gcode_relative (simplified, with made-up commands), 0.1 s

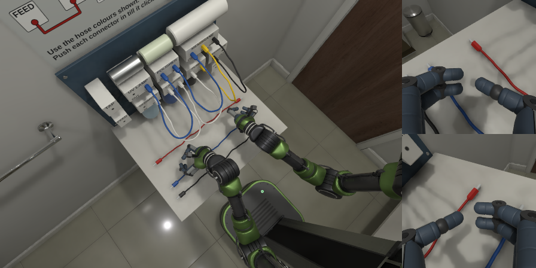R 594 -157 62, 63 -49 -60, -73 -64 -24, 14, tips 0 -16 129, 12 15 131, -12 16 130. L 571 204 73, 44 60 -67, 74 -66 -10, 15, tips 0 17 129, 12 -16 131, -12 -15 130. Base. Camera 417 254 991, 20 -20 -96, -65 -76 2

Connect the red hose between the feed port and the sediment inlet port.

T1 G91 G1 X8.3 Y0.9 Z-4.2 A-0.2 B1.5 C-2.6 S14.4
T2 G91 G1 X18.2 Y6.9 Z-6.6 A-0.8 B-0.1 C2.5 S15.6
